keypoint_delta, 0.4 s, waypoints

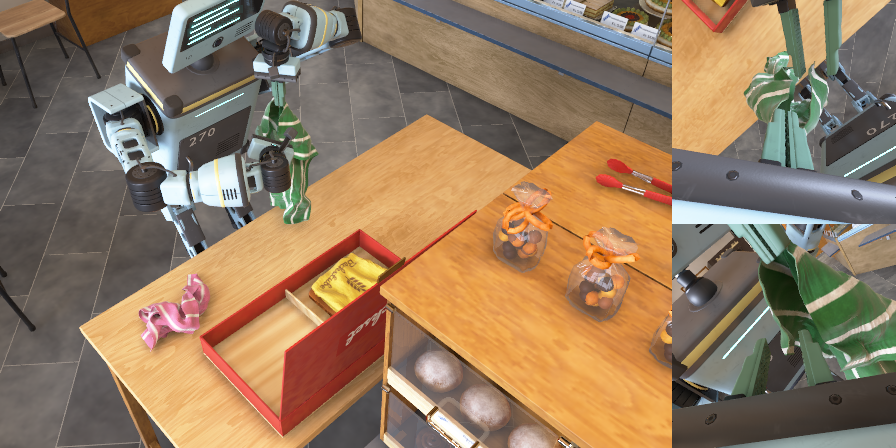R -210 1040 1438, -20 11 97, 88 45 14, 32. L -169 967 1482, -1 100 0, -97 -1 23, 2. Base. Camera 1433, -1 69 72, 100 2 0

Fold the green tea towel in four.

R498502510 L500500500504500499496500501 B500500500
